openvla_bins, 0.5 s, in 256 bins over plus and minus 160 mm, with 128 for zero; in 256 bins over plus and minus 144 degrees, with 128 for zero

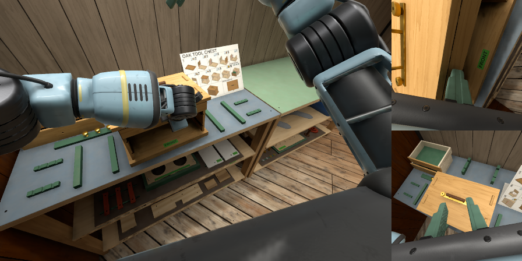R -54 -350 414, -61 28 74, 46 -63 63, 34. L -100 -45 578, -32 11 94, 36 93 1, 0. Base. Head -14 45. Camera 579, 0 -71 -71

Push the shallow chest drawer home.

128 128 128 128 128 128 79 130 131 125 128 128 128 0 128 128 128 128 128
